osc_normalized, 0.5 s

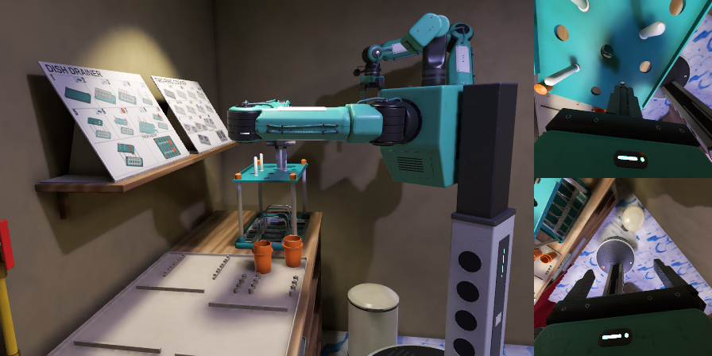R 399 -180 525, 0 0 -100, 0 -100 0, 110. L 521 243 318, 0 1 -100, -67 -74 0, 12. Base. Camera -530 1232 546, 74 -64 -19, -66 -75 -4

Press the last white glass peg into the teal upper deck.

[-0.002, 0.005, 0.001, 0.000, 0.000, 0.000, -1.00, 0.000, 0.000, -0.050, 0.000, 0.000, 0.000, 0.88, 0.000, 0.000, 0.000]
